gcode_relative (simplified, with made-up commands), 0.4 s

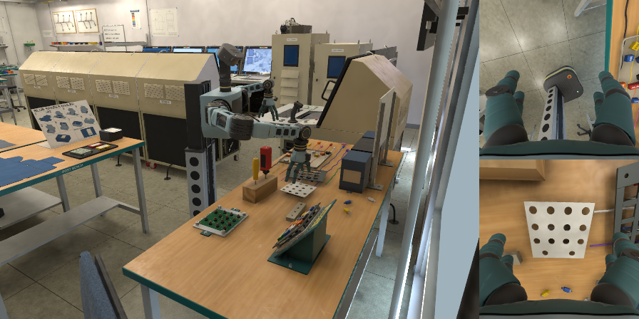R 478 -243 85, -2 0 -100, 36 93 0, 112, tips 19 -81 121, 19 81 121, -19 81 121, -19 -81 121. L 202 470 197, 0 0 -100, 86 -50 0, 112, tips 19 66 131, 19 -66 131, -19 -66 131, -19 66 131. Base. Camera 589 -1694 703, -25 90 -35, 97 26 -1

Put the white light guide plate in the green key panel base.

T1 G91 G1 X4.5 Y-2.0 Z-9.9 A-0.2 B-0.4 C-0.6 S111.7
